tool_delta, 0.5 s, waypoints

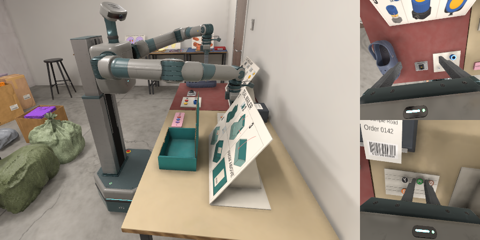R 271 515 977, 0 100 0, -15 0 -99, 30. L 182 337 1471, 0 100 0, -10 0 -99, 128. Base. Camera 1367, -2 46 89, 100 4 0

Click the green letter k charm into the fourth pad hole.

R501500508500500500500
